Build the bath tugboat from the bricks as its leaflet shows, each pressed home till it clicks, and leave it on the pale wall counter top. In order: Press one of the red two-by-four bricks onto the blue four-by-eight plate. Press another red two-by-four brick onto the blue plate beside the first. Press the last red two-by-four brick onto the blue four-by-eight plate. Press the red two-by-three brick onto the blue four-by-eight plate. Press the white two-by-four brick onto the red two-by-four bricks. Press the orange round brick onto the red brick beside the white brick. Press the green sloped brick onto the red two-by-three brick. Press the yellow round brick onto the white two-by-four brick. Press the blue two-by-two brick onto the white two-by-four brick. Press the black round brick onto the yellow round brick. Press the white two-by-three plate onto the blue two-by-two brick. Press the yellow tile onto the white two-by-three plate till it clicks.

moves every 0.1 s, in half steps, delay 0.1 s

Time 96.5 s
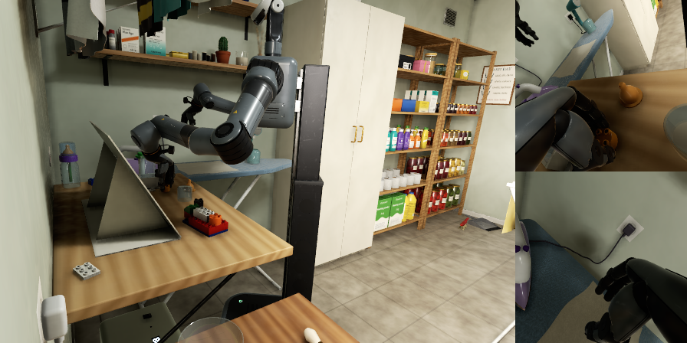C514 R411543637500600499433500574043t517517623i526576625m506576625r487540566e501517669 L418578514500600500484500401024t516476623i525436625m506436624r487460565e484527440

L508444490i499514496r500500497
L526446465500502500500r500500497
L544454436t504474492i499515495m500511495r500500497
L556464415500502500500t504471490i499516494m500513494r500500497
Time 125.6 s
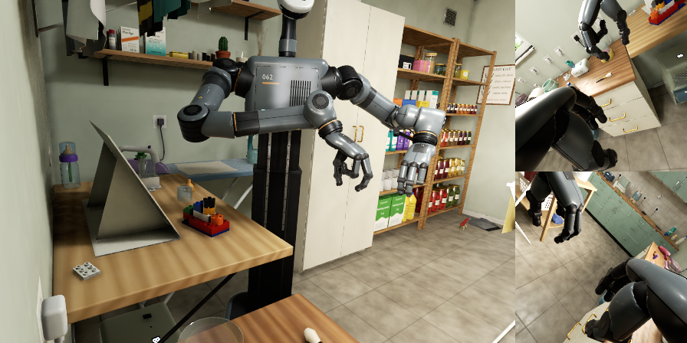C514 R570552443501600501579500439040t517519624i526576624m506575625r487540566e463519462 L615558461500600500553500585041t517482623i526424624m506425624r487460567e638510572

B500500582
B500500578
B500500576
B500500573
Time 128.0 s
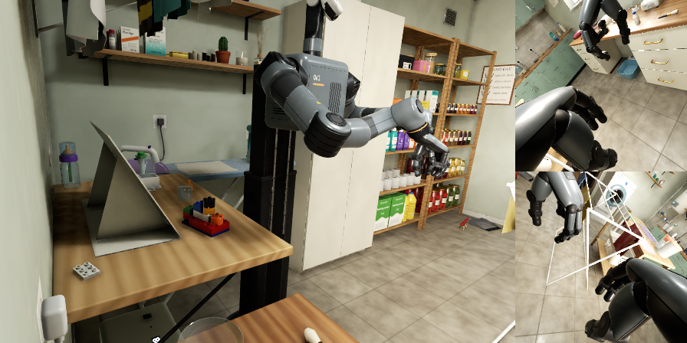C514 R644552479500600502600500505040t517519624i526576624m506575625r487540566e549519422 L667557522500600500486500599041t517482623i526424624m506425624r487460567e619510617

L498500500 B555500500
B547500500
B537500500
B525500500
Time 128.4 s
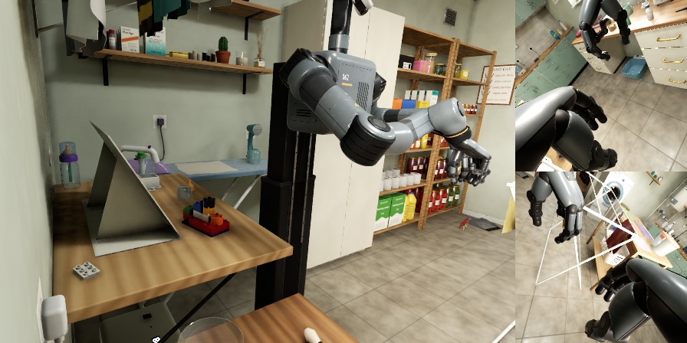C514 R660552462500600502600500505040t517519624i526576624m506575625r487540566e563519406 L683558505499600500486499599041t517482623i526424624m506425624r487460567e633510602

hold
B502500497
B499500490
B499500481
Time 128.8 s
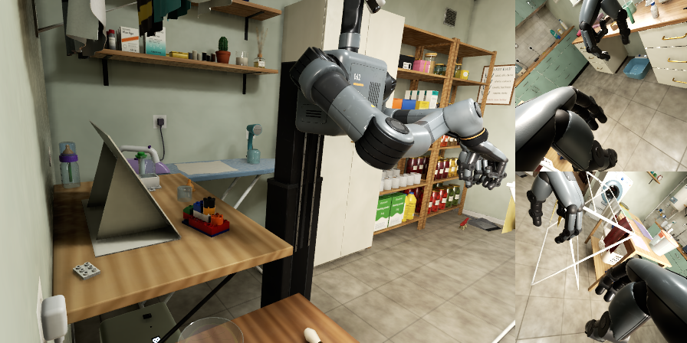C514 R662552459500600502600500504040t517519624i526576624m506575625r487540566e564519404 L686557501499600500486500599041t517482623i526424624m506425624r487460567e636510599

B500500473
B500500466
B500500459
R496498499 L498498500 B500500452
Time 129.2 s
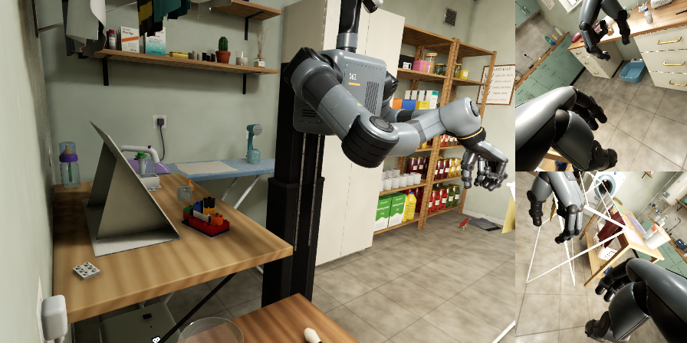C514 R657552450500600502600500496040t517519624i526576624m506575625r487540566e553519404 L685558490499600500495500600041t517482623i526424624m506425624r487460567e644510591

L496498501 B500500447
B500500441
B500500436
B500500432
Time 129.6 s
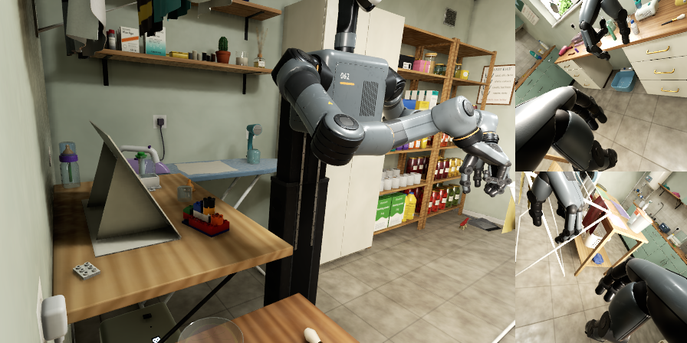C514 R645551434501600502598500479040t517519624i526576624m506575625r487540566e534519407 L679557469500600500512500599041t517482623i526424624m506425624r487460567e657510574

B500500428
L498498500 B500500424
R498500500 B500500420
B500500419
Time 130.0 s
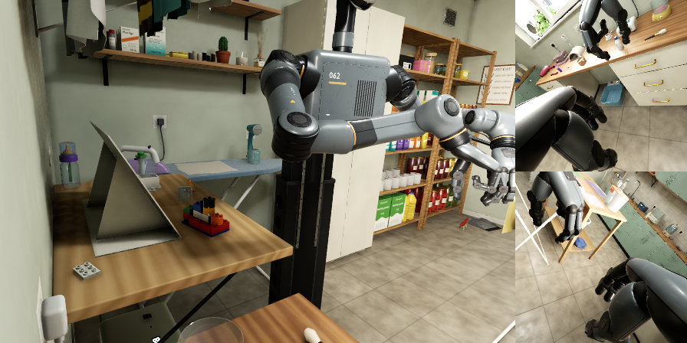C514 R626551417501600502590500457040t517519624i526576624m506575625r487540566e511519416 L667557443500600500534500594041t517482623i526424624m506425624r487460567e669510550

B500500418
B500500418
B500500418
B500500418
